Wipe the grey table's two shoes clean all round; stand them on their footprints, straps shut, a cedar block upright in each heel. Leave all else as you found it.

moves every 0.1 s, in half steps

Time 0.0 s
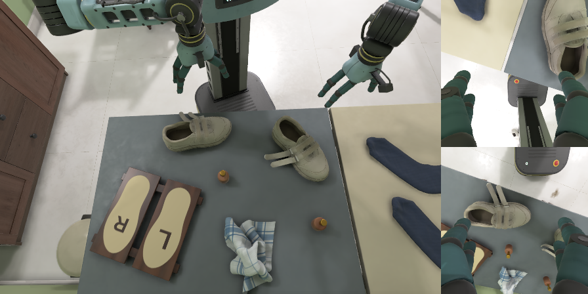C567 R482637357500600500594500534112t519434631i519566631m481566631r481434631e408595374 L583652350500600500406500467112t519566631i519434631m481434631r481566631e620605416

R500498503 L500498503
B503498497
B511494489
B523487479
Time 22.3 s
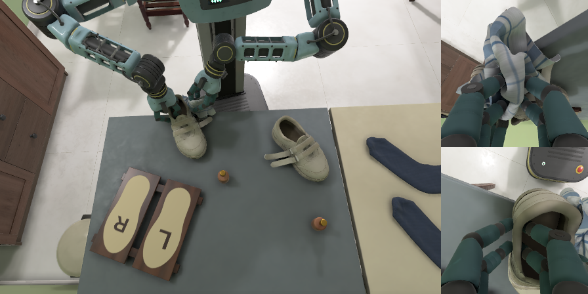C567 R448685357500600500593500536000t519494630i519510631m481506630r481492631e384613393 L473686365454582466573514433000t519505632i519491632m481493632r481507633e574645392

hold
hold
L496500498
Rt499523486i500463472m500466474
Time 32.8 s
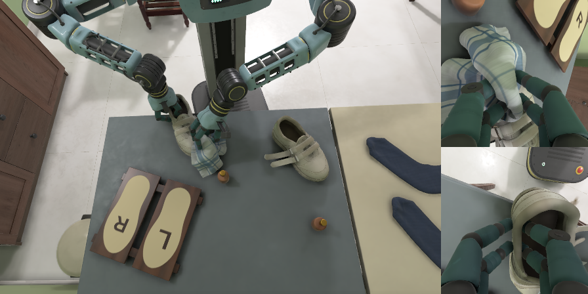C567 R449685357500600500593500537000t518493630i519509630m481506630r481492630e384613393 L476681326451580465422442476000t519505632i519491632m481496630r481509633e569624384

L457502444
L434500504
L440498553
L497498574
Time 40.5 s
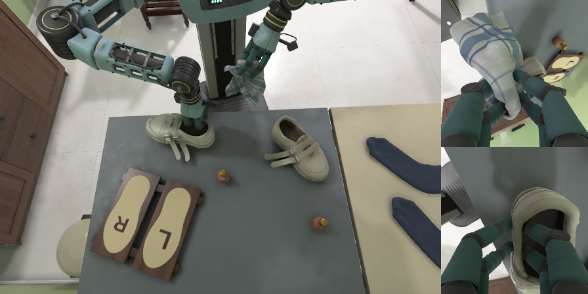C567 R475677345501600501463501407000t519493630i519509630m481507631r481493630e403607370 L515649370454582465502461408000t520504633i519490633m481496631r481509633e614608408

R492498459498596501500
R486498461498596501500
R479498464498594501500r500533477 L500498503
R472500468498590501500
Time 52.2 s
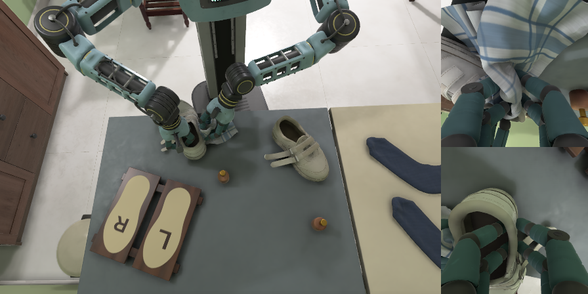C567 R459686331500600500405500468001t518491630i519508630m481508630r481494630e399610373 L483687337452582469571516432000t520504632i519490633m481498629r481511634e577636389

L509500469
L497500527
L483498572
L476498579
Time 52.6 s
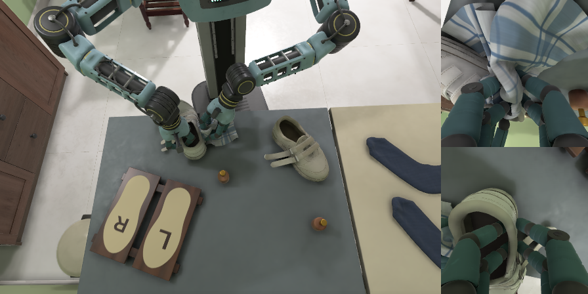C567 R459686331500600500405500468001t518490630i519508630m481508630r481494630e399610373 L482686339452582469571516432000t520504632i519490633m481498629r481511634e578637389

L486498532
L504500475
L516500429
L519500420
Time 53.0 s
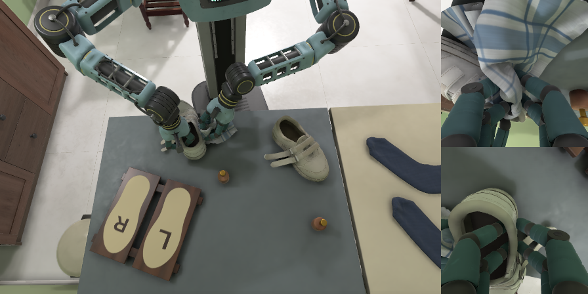C567 R459686331500600500405500468001t518491630i519508630m481508630r481494630e399610373 L483687337452582469571516432000t520504632i519490633m481498629r481511634e577637389

L509500469
L497500527
L483500572
L476498576
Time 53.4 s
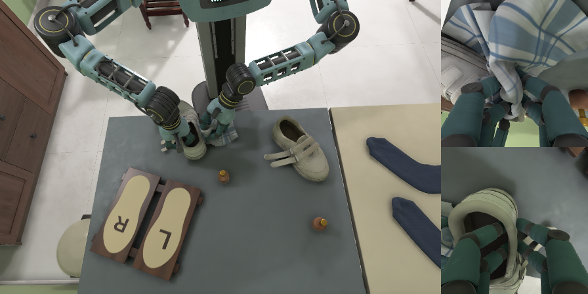C567 R459686331500600500405500468001t518490630i519508630m481508630r481494630e399610373 L482687341452582469571516432000t520504632i519490633m481498629r481511634e577637390

L486498532
L504500475
L514500431
L517500421
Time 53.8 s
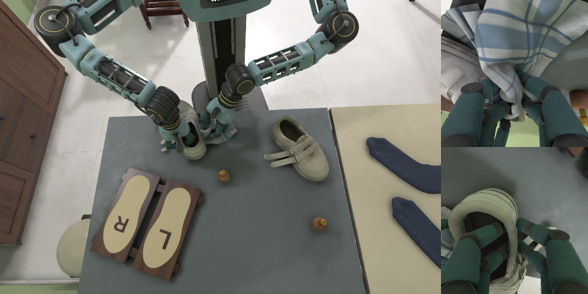C567 R459686331500600500405500468001t518491630i519508630m481508630r481494630e399610373 L482686337452582469571516432000t520504632i519490633m481498629r481511634e577638390

Rt500521488r500535471 L509500469
L499500523
L496500542
hold
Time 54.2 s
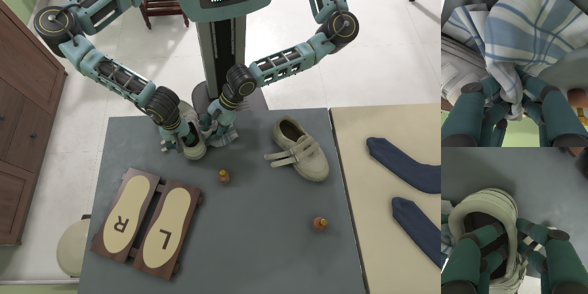C567 R459686331500600500405500468001t518490630i519508630m481508630r481494630e399610373 L483686338452582469571516432000t520504632i519490633m481498629r481511634e577638390

hold
Lt499475485i500537475m500527481r500462474
L501498502t499481489i500529483m500520488r500469482
Lt499484492i500525487m500516492r500474486
hold
Lm500516491
Rt500515493i500476486m500475485r500525483 L505494504
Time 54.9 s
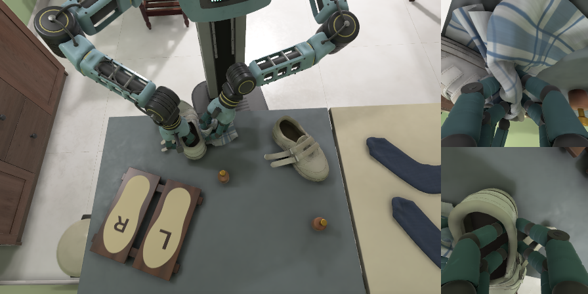C567 R460686331500600500405500468002t518490630i519508630m481508630r481494630e399610373 L483686339452582469571516432000t520504632i519490633m481498629r481511634e578638390

R501502502t500504498i500494497m500494497r500507497 L516474508
R501500502t500499500i500502500m500502500r500499500 L532450514499504498500
Rt500497500i500503500m500503500r500497500 L553424526492514496500
Rt500494500i500508500m500508500r500491500 L569408541483528490500t499482490i500528485m500519489r500471484
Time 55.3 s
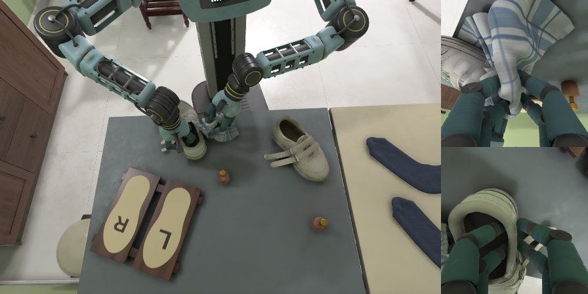C567 R460686331500600500405500468008t518487630i519511630m481511631r481490631e399610373 L488678342452582469569513428000t520504632i519490633m481498629r481511634e583635391

Rt500479500i500522500m500522500r500477499 L581402560473546483500t499479488i500532481m500522486r500467480
R502490503t500482501i500519500m500519500r500479500 L586404574462564475500t499477486i500535478m500526483r500464477
R502464503t500490501i500513500m500512500r500487500 L586408581457574472500t499474484i500538474m500529480r500461473
R504434502500496500500i500504500 L587410583455578471500t499472482i500541470m500532476r500458469e588430550
